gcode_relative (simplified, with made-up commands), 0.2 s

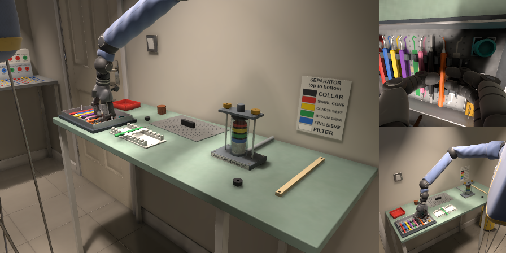R 759 -72 866, 15 20 -97, -59 -77 -25, 10, tips 0 -17 158, 15 14 160, -15 15 160. Base. Camera -481 -652 1267, 94 12 -32, 13 -99 0

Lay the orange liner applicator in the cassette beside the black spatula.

G91 G1 X0.1 Y0.3 Z1.2 A0.0 B0.0 C0.0 S12.1
M100 (index) 0.0 1.3 -0.2
